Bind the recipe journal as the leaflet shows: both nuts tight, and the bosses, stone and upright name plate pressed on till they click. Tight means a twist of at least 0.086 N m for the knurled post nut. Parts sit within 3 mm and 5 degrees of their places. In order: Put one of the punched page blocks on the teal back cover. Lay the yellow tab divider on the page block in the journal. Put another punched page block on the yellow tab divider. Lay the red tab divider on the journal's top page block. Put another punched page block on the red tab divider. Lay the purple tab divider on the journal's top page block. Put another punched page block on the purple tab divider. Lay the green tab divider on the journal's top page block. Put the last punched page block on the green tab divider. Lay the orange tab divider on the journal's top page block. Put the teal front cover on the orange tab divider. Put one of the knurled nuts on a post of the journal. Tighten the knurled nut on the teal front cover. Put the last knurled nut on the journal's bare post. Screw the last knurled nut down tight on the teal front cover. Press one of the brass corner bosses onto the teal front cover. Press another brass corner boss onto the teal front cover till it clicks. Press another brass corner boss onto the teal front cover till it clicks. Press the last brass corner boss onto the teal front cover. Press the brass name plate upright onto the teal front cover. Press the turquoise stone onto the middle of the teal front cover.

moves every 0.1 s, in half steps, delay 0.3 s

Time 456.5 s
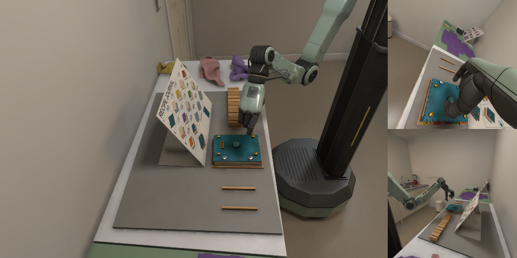C542 R543662433497600497459496409041t518515643i519598645m508553590r486549580e610654508

hold
hold
hold
hold
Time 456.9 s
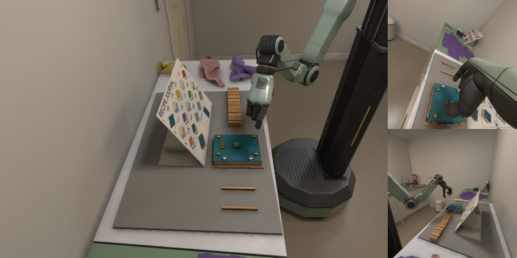C542 R549655433498600497459496409042t519514644i519598645m508553590r486549580e610653506

hold
hold
hold
hold
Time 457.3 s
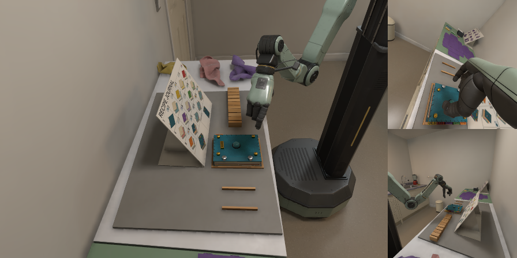C542 R549655433498600497459497409042t520514644i519598645m508553590r486549580e610653506

hold
hold
hold
hold
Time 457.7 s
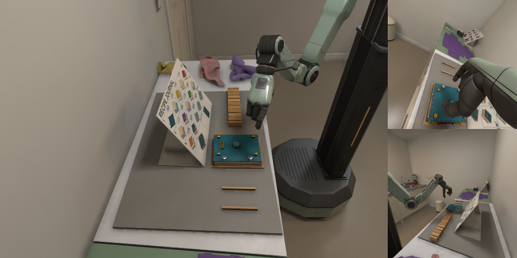C542 R549655433498600497459497409042t520514644i519598645m508553590r486549580e610653506

done
